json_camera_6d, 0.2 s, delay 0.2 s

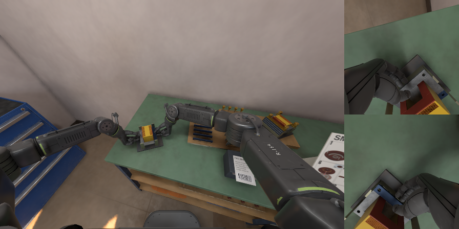R -88 106 680, -85 50 18, 45 52 73, 13, tips 12 27 105, 21 53 106, 5 53 106, -9 34 55, -18 33 50. L -196 127 658, 88 12 47, 41 -71 -58, 14, tips 13 -26 105, 20 -53 105, 5 -53 105, -9 -34 56, -18 -33 50. Base. Head 0 46. Camera 1461, 0 -69 -72
{"right": {"position": [-0.088, 0.106, 0.680], "rotation": [-0.268, -0.698, 0.664, 0.452, 0.517, 0.726], "gripper": 0.013, "thumb": [0.012, 0.027, 0.105], "index": [0.021, 0.053, 0.106], "middle": [0.005, 0.053, 0.106], "ring": [-0.009, 0.034, 0.055], "little": [-0.018, 0.033, 0.050]}, "left": {"position": [-0.196, 0.127, 0.658], "rotation": [-0.261, -0.696, 0.669, 0.407, -0.708, -0.577], "gripper": 0.014, "thumb": [0.013, -0.026, 0.105], "index": [0.020, -0.053, 0.105], "middle": [0.005, -0.053, 0.105], "ring": [-0.009, -0.034, 0.056], "little": [-0.018, -0.033, 0.050]}, "base": [0.000, 0.000, 0.000], "head": [0.000, 0.800]}

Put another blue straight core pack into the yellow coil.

{"right": {"position": [-0.036, 0.070, 0.663], "rotation": [-0.298, -0.699, 0.650, 0.553, 0.429, 0.715], "gripper": 0.013, "thumb": [0.012, 0.026, 0.105], "index": [0.020, 0.053, 0.106], "middle": [0.005, 0.053, 0.106], "ring": [-0.009, 0.034, 0.055], "little": [-0.018, 0.033, 0.050]}, "left": {"position": [-0.233, 0.107, 0.624], "rotation": [-0.231, -0.715, 0.659, 0.522, -0.663, -0.536], "gripper": 0.014, "thumb": [0.013, -0.026, 0.105], "index": [0.020, -0.052, 0.105], "middle": [0.005, -0.053, 0.105], "ring": [-0.009, -0.034, 0.055], "little": [-0.017, -0.033, 0.050]}, "base": [0.000, 0.000, 0.000], "head": [0.002, 0.799]}
